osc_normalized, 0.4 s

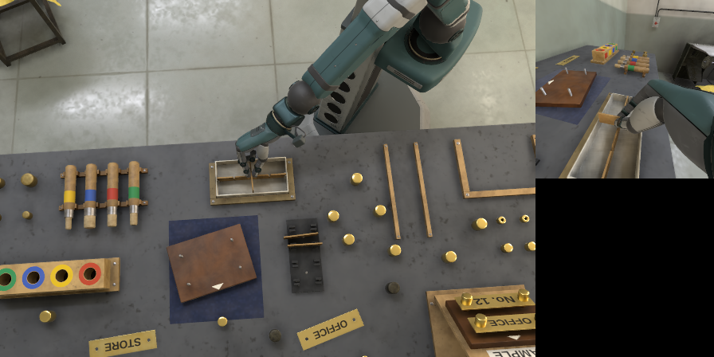R -111 -608 51, 31 -51 -80, -84 -55 2, 0, tips 15 40 125, 16 53 126, 7 45 65. Base. Camera 112 -864 1207, -15 22 -96, 81 58 1

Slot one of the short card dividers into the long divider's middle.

[-0.001, 0.000, -0.013, 0.004, 0.001, 0.005, 1.00, 0.002, -0.006, 0.000, -0.002, 0.006, 0.004, 0.000, 0.000, 0.000, 0.000, 0.000, 0.000]
